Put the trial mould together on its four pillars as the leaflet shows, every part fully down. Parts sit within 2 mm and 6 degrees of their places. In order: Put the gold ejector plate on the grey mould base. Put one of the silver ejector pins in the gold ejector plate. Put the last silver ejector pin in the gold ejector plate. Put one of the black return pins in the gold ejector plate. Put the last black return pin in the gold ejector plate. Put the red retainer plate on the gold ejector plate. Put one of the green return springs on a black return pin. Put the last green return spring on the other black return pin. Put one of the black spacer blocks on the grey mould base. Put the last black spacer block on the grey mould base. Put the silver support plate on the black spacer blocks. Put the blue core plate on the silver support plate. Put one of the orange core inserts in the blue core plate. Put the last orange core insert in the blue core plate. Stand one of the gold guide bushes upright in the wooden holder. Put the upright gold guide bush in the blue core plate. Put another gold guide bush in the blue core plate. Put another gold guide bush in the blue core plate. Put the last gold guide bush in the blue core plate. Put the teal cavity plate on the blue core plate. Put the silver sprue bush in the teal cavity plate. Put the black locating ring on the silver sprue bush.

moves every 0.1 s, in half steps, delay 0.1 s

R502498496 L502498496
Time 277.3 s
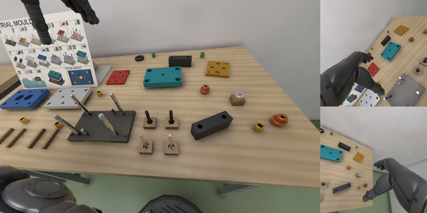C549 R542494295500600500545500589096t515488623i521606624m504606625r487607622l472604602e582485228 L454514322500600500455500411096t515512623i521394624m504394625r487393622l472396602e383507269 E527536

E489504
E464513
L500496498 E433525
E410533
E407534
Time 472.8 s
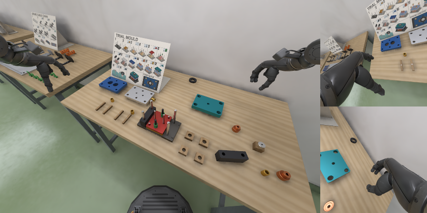C549 R612581355501600500501500600043t515518624i523575625m506576625r490540566l479539560e635540254 L392576356500600499500499400096t515512623i523394624m506394625r490460567l479461560e369553260 E500546

B446493432
B442493427
B442493426
B442493427
B447493433
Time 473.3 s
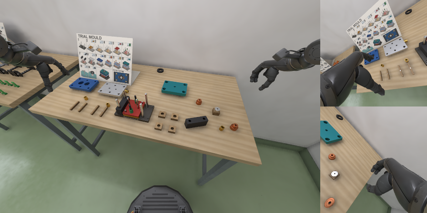C548 R612581356500600500501500600043t515518624i523575625m506576625r490540566l479539560e633540257 L392576357500600500500500400096t515512623i523394624m506394625r490460566l479461560e368553263 E500546

B453494440
B461494450
R497498505 B471495463
B483497479
hold
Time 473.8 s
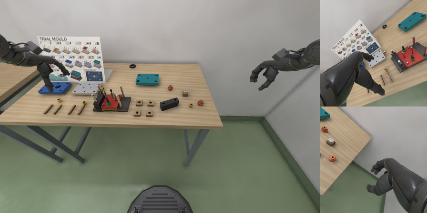C548 R612580357500600501501499600043t515518624i523575625m506575625r490540566l479539560e633540258 L392575358499600500500500400096t515512623i523394624m506394625r490460566l479461560e368553264 E500546

hold
hold
hold
hold
hold
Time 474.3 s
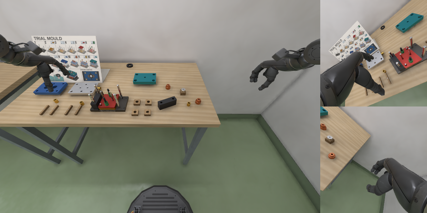C548 R612581356500600500501500600043t515518624i523575625m506575625r490540566l479539560e634540256 L392576357500600500500500400096t515512623i523394624m506394625r490460566l479461560e369553262 E500546

hold
hold
hold
L508500500t500496501i500507501m500504500
L520504499500498502500t500490501i500513501m500510500
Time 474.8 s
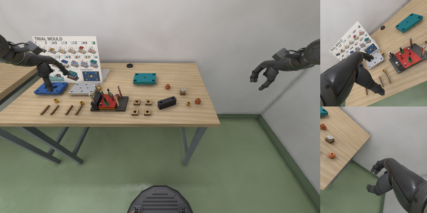C548 R612581356500600501501499600043t515518624i523575625m506575625r490540566l479539560e634540257 L392576357500600500500500400096t515512623i523394624m506394625r490460566l479461560e369553263 E500546

L546510502500496502500t500489501i501514501m500512500
L568518505500494504500t500487500i501511500m500512500
L590522508498492506500t500488500i500511500m500512500
L604526507498490506500t500488500i500504500m500512500
L611528509498490506500t500494500i500504500m500505500
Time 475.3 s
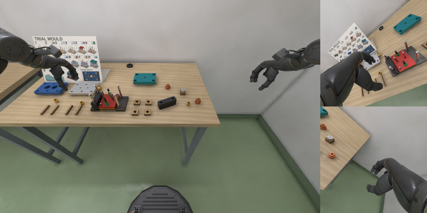C548 R612581356500600501501499600043t515518624i523575625m506575625r490540566l479539560e634540257 L404579359497600499504500400069t515496624i524414626m506410625r490460566l479461560e371554268 E500546

L611528509500488506500t499500500i500500499e547504570
L611528509500488506500t500493500i500505500m500503500r500500499l500499499e553502572
L610526507500490506500t500499500i500502500m500502500r499500500l500499500
L610528507498490506500t501494499i500504500m500503499r499500500
L610530507498490506500t500501500i500499500m500501500r500500501
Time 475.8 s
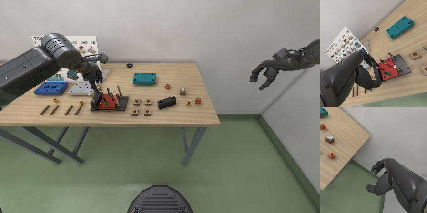C548 R612580356500600500501500600043t515518624i523575625m506575625r490540566l479539560e634540257 L431586362492600498513499401053t515487624i524419625m506418625r490460565l479461559e382556285 E500546

L612530507498490508500i500499500
L610528507498490508500i500499500
L610528507500490506500e601504561
L608528507500490506500e600504551
L608528507500490506500e610504547
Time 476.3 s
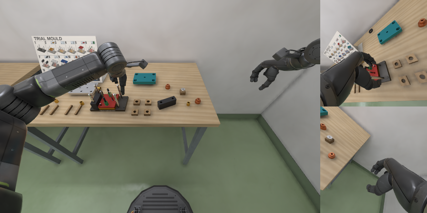C548 R612580356500600500501500600043t515518624i523575625m506575625r490540566l479539560e634540257 L456593365487599495521498402054t515487624i524419625m506419625r490460566l479460560e403558303 E500546

L608530507498490506500e616508541
L609528509500488506500e622508532
L611528509500490506500e627508524
L608528507500490506500e629506514
L608530507500490506500
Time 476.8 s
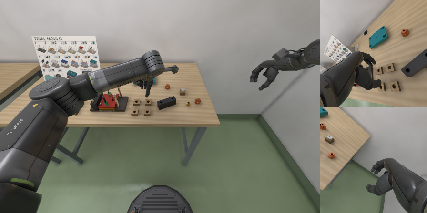C548 R611581356500600500501500600043t515518624i523575625m506575625r490540566l479539560e633540256 L485601369481598493531499405054t515487624i524419625m506419625r490460566l479460560e431560313 E500546

L608528507500490506500e638494494
L604528507500490506500e641486482
L586528506500492504500
L564532503500494502500
L534530502
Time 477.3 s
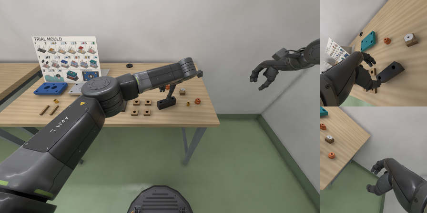C548 R611581356500600501501499600043t515518624i523575625m506575625r490540566l479539560e633540256 L511609372477597489539499408054t515487624i524419625m506419625r490460566l479460560e463559312 E500546

L512522501
L498510500502500500500
hold
hold
hold
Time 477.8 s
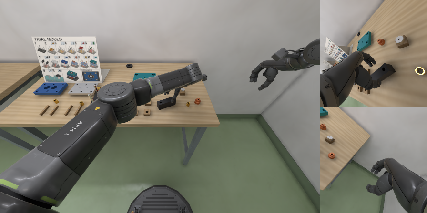C548 R611581356500600500501500600043t515518624i523575625m506575625r490540566l479539560e633540257 L516614372476597489540500409054t515487624i524419625m506419625r490460566l479460560e471562309 E500546

hold
hold
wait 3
L496498496
L494498496
hold
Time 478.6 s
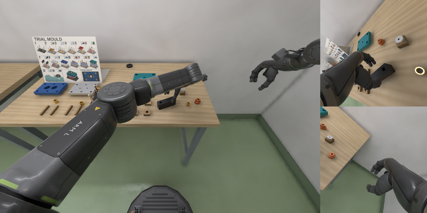C548 R611581356500600500501500600043t515518624i523575625m506575625r490540566l479539560e633540257 L516614372476597489540500408054t515487624i524419625m506419625r490460566l479460560e471562310 E500546

L496498498
hold
hold
L500506498
L500514498
L500526496
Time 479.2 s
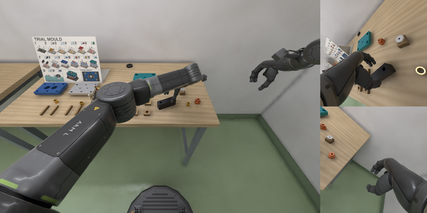C548 R611581356500600500501500600043t515518624i523575625m506575625r490540566l479539560e633540257 L515615372476597489540500408054t515487624i524419625m506419625r490460566l479460560e470562310 E500546

L498530496
L498528498
L498518498
L498508498
hold
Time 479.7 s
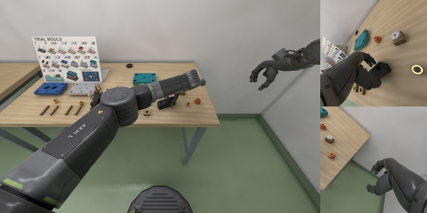C548 R611581356500600500501500600043t515518624i523575625m506575625r490540566l479539560e633540257 L516622372476597489540500408054t515487624i524419625m506419625r490460566l479460560e472566309 E500546

hold
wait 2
Lt500495500i500505500m500505500
hold
Lt500495500i500505500m500505500
Lt500496500i500505500m500505500
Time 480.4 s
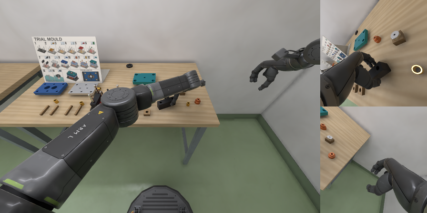C548 R611581356500600500501500600043t515518624i523575625m506575625r490540566l479539560e633540257 L515622372476597489540500408046t515484624i524423625m506423625r490460566l479460560e472566309 E500546

Lt500496500i500505500m500505500
Lt500496500i500505500m500505500
Lt500496500i500505500m500505500
Lt500496500i500505500m500505500
Lt500496500i500505500m500505500
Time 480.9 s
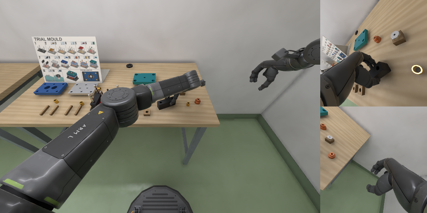C548 R611581356500600500501500600043t515518624i523575625m506575625r490540566l479539560e633540257 L515622372476597489540500408032t515478625i524431625m506431625r490460566l479460560e472566309 E500546

Lt500495500i499500500m501500500
Lt500494499i499503500m500503499r500500499
Lt501481495i499509498m500509497r500500497l500500498
Lt503470489i499516495m499516493
Lt503468488i498517494m499517493r500500497l501500497
Lt503467487i498518494m499518493r500500497
Lr500500497l501499498
Lr500500497l500500498
